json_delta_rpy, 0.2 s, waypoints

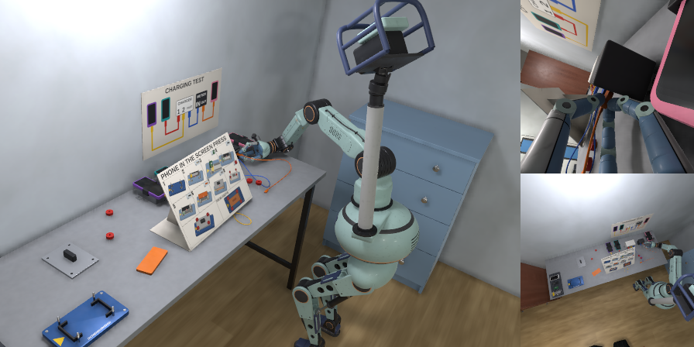R 601 -35 46, 44 90 -7, -14 -1 -99, 3, tips 0 -12 146, 3 7 143, -7 7 145. Base. Camera -390 1551 1072, 41 -75 -51, -84 -54 11

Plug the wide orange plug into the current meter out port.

{"arm": {"position": {"x": -1.7, "y": -1.1, "z": 0.0}, "rotation": {"roll": 0.0, "pitch": 0.2, "yaw": -0.2}, "grip": 0.03, "thumb": {"thumb_x": 0.0, "thumb_y": -2.0, "thumb_z": 0.0}, "index": {"index_x": 1.0, "index_y": 1.0, "index_z": 0.0}, "middle": {"middle_x": -2.0, "middle_y": 1.0, "middle_z": 0.0}}}
